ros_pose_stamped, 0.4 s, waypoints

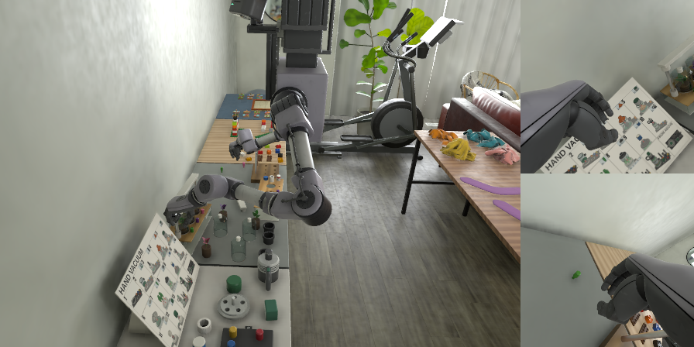R 312 -614 117, -3 -19 -98, 59 -79 14, 19, tips 15 30 123, 22 64 124, 5 65 124, -11 40 65, -27 38 59. L 399 350 323, 16 -5 -99, -95 25 -17, 23, tips 15 -28 124, 22 -66 125, 5 -66 125, -11 -40 66, -27 -38 60. Base. Camera 79 1441 1092, 4 -89 -46, -100 -5 1
right_pose: {position: {x: 0.3122, y: -0.6139, z: 0.1173}, orientation: {x: 0.946, y: 0.310, z: -0.044, w: 0.086}}
right_gripper: {position: 0.0194}
right_thumb: {thumb_x: 0.0153, thumb_y: 0.0299, thumb_z: 0.1230}
right_index: {index_x: 0.0220, index_y: 0.0641, index_z: 0.1244}
right_middle: {middle_x: 0.0050, middle_y: 0.0645, middle_z: 0.1241}
right_ring: {ring_x: -0.0113, ring_y: 0.0403, ring_z: 0.0650}
right_little: {little_x: -0.0271, little_y: 0.0379, little_z: 0.0589}
left_pose: {position: {x: 0.3992, y: 0.3504, z: 0.3225}, orientation: {x: -0.608, y: 0.790, z: -0.069, w: 0.051}}
left_gripper: {position: 0.0235}
left_thumb: {thumb_x: 0.0151, thumb_y: -0.0276, thumb_z: 0.1242}
left_index: {index_x: 0.0222, index_y: -0.0661, index_z: 0.1251}
left_middle: {middle_x: 0.0050, middle_y: -0.0661, middle_z: 0.1254}
left_ring: {ring_x: -0.0113, ring_y: -0.0400, ring_z: 0.0659}
left_little: {little_x: -0.0270, little_y: -0.0376, little_z: 0.0597}
base: {forward: 0.0000, left: 0.0000, turn_left: 0.000}

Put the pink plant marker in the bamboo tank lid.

right_pose: {position: {x: 0.2758, y: -0.7180, z: 0.0657}, orientation: {x: 0.979, y: 0.174, z: -0.105, w: 0.019}}
right_gripper: {position: 0.0226}
right_thumb: {thumb_x: 0.0152, thumb_y: 0.0271, thumb_z: 0.1245}
right_index: {index_x: 0.0219, index_y: 0.0664, index_z: 0.1258}
right_middle: {middle_x: 0.0050, middle_y: 0.0666, middle_z: 0.1257}
right_ring: {ring_x: -0.0113, ring_y: 0.0398, ring_z: 0.0663}
right_little: {little_x: -0.0271, little_y: 0.0378, little_z: 0.0596}
left_pose: {position: {x: 0.3995, y: 0.3501, z: 0.3225}, orientation: {x: -0.608, y: 0.790, z: -0.069, w: 0.052}}
left_gripper: {position: 0.0236}
left_thumb: {thumb_x: 0.0151, thumb_y: -0.0279, thumb_z: 0.1242}
left_index: {index_x: 0.0218, index_y: -0.0653, index_z: 0.1251}
left_middle: {middle_x: 0.0050, middle_y: -0.0659, middle_z: 0.1254}
left_ring: {ring_x: -0.0113, ring_y: -0.0400, ring_z: 0.0660}
left_little: {little_x: -0.0271, little_y: -0.0375, little_z: 0.0598}
base: {forward: 0.0000, left: -0.0001, turn_left: 0.000}
